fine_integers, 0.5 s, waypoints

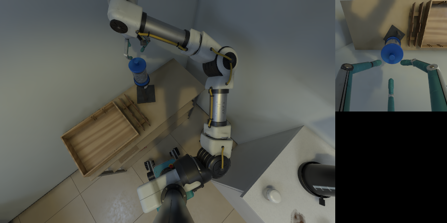R 652 -92 1251, 28 3 -96, 23 97 10, 59, tips 0 -36 200, 31 18 199, -31 18 199. Base. Camera 114 -29 1777, 33 -15 -93, -41 -91 0
65206,-9207,125100,3532,28361,962,5875,0,-3598,19985,3085,1780,19927,-3104,1769,19934,0,0,0

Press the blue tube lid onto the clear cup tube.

done
